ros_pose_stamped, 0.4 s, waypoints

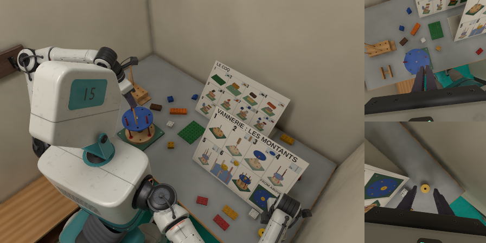R 198 -590 827, 0 0 -100, -95 -32 0, 56. L 355 76 1074, 20 -9 -97, -41 -91 0, 7. Base. Camera -184 -427 1812, 57 28 -77, 45 -89 0
right_pose: {position: {x: 0.1985, y: -0.5899, z: 0.8270}, orientation: {x: -0.811, y: 0.585, z: 0.000, w: 0.001}}
right_gripper: {position: 0.0563}
left_pose: {position: {x: 0.3555, y: 0.0759, z: 1.0736}, orientation: {x: 0.972, y: -0.208, z: 0.110, w: 0.025}}
left_gripper: {position: 0.0066}
base: {forward: 0.0000, left: 0.0000, turn_left: 0.000}

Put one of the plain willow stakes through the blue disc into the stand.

right_pose: {position: {x: 0.1983, y: -0.5899, z: 0.8271}, orientation: {x: -0.811, y: 0.585, z: -0.001, w: 0.001}}
left_pose: {position: {x: 0.3560, y: 0.0757, z: 0.9914}, orientation: {x: 0.972, y: -0.208, z: 0.110, w: 0.026}}
left_gripper: {position: 0.0000}
base: {forward: -0.0001, left: 0.0000, turn_left: 0.000}
